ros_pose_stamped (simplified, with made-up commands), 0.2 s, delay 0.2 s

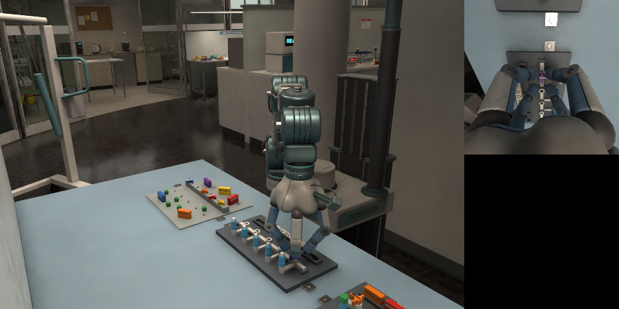R 476 393 66, 0 0 -100, 74 -67 0, 26, tips 0 -22 158, 22 0 158, 0 23 157, -22 0 158. Base. Camera 928 916 502, -47 -82 -32, -86 51 -3
pose: {position: {x: 0.4762, y: 0.3930, z: 0.0655}, orientation: {x: -0.915, y: -0.404, z: 0.000, w: 0.000}}
gripper: {position: 0.0262}
thumb: {thumb_x: 0.0000, thumb_y: -0.0225, thumb_z: 0.1576}
index: {index_x: 0.0222, index_y: 0.0000, index_z: 0.1577}
middle: {middle_x: 0.0000, middle_y: 0.0228, middle_z: 0.1573}
ring: {ring_x: -0.0224, ring_y: 0.0000, ring_z: 0.1575}
base: {forward: 0.0000, left: 0.0000, turn_left: 0.000}

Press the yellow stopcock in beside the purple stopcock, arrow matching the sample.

pose: {position: {x: 0.4768, y: 0.3419, z: 0.0995}, orientation: {x: -0.915, y: -0.403, z: 0.000, w: 0.000}}
gripper: {position: 0.0137}
thumb: {thumb_x: 0.0000, thumb_y: -0.0157, thumb_z: 0.1567}
index: {index_x: 0.0149, index_y: 0.0000, index_z: 0.1563}
middle: {middle_x: 0.0000, middle_y: 0.0162, middle_z: 0.1564}
ring: {ring_x: -0.0154, ring_y: 0.0000, ring_z: 0.1566}
